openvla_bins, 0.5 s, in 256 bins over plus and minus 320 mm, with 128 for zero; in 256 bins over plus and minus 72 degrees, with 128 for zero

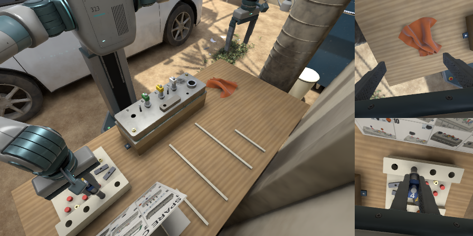R -266 218 514, -1 62 78, -72 54 -44, 18. L 308 -382 859, -1 61 79, -83 43 -35, 128. Base. Camera 1482, 1 -61 -79

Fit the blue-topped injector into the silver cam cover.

129 105 104 128 128 128 1 128 128 128 128 128 128 254 128 128 128
